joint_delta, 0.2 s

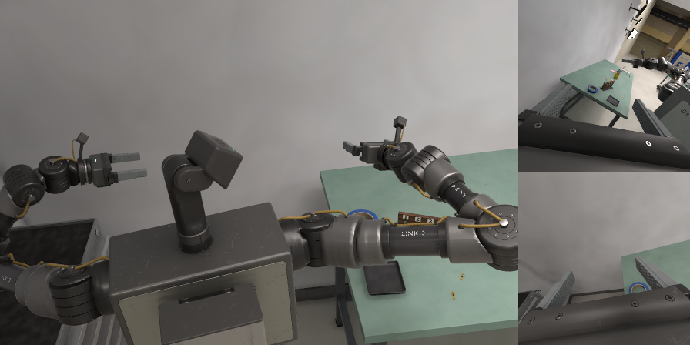R joints 72 128 -56 143 -25 -5 -53, 368 -500 430, 95 7 -31, 1 -98 -20, 110. L joints 70 50 -32 128 -48 19 -69, 442 109 469, 12 -98 -17, -98 -15 16, 110. Torso joints 780. Camera -768 -19 1212, 81 -13 -57, -22 -97 -10

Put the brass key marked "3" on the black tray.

R503499489501504496493500 L495500500501501498496500 T523
